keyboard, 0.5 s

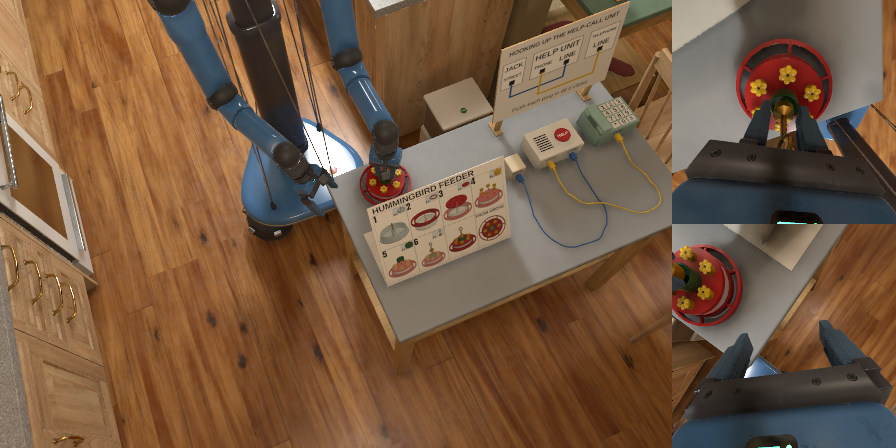R -145 1586 816, 43 88 -19, -39 0 -92, 94. L 43 1602 913, 0 100 0, -97 0 23, 37. Base. Camera 1690, -7 91 42, 100 7 0

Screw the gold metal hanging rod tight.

L> e6 x37
